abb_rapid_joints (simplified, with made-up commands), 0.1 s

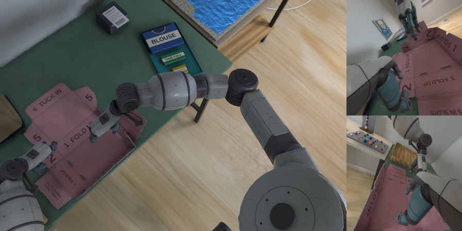R joints 96 31 -76 92 83 -59 -16, 747 52 115, -1 0 -100, 30 95 0, 43, tips 22 14 154, 21 100 155, 8 54 93. L joints 93 46 -75 67 116 -58 -66, 849 274 45, 4 -11 -99, -31 94 -12, 23, tips 24 -28 133, 25 -90 135, 8 -54 92. Torso joints 450. Base. Camera 312 320 1509, 20 -35 -91, -71 -70 11
T_ROB_R: MoveAbsJ [96.3,30.5,-75.9,92.1,83.0,-58.6,-15.8], v10, fine, tool0;
T_ROB_R: g_MoveTo 43.0;
T_ROB_R: Set_thumb [21.7,13.9,153.5];
T_ROB_R: Set_index [21.4,100.4,154.8];
T_ROB_R: Set_middle [8.4,54.2,93.5];
T_ROB_L: MoveAbsJ [93.3,45.8,-75.3,66.8,115.9,-58.3,-65.9], v10, fine, tool0;
T_ROB_L: g_MoveTo 23.5;
T_ROB_L: Set_thumb [24.1,-28.0,133.4];
T_ROB_L: Set_index [24.7,-89.6,135.2];
T_ROB_L: Set_middle [8.2,-54.0,92.1];
Set_torso [450.1];
Set_base [0.0,0.0,0.0];

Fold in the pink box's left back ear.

T_ROB_R: MoveAbsJ [94.5,30.1,-76.2,91.1,81.8,-57.1,-16.9], v150, fine, tool0;
T_ROB_R: g_MoveTo 43.2;
T_ROB_R: Set_thumb [21.6,14.2,153.6];
T_ROB_R: Set_index [21.4,101.5,154.9];
T_ROB_R: Set_middle [8.4,54.2,92.5];
T_ROB_L: MoveAbsJ [93.1,45.0,-75.1,64.6,115.9,-59.2,-67.3], v100, fine, tool0;
T_ROB_L: g_MoveTo 20.4;
T_ROB_L: Set_thumb [24.6,-30.6,132.3];
T_ROB_L: Set_index [25.2,-84.6,133.9];
T_ROB_L: Set_middle [8.2,-54.1,91.7];
Set_base [-0.1,0.0,0.0];
